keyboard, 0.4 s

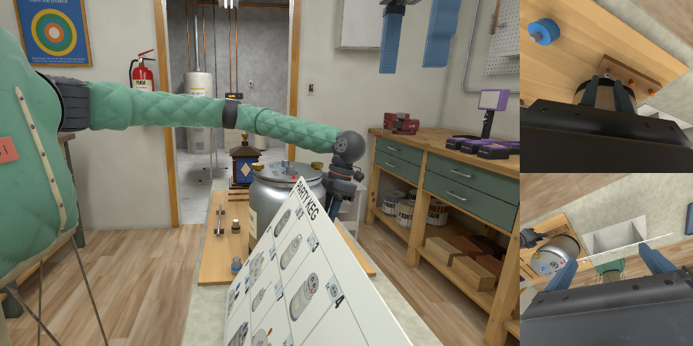R 177 -34 374, 0 100 0, -2 0 -100, 110. L 190 349 760, -24 97 -8, 34 0 -94, 28. Base. Camera 1189, 0 27 96, 100 -1 0

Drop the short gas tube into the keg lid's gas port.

L> f2
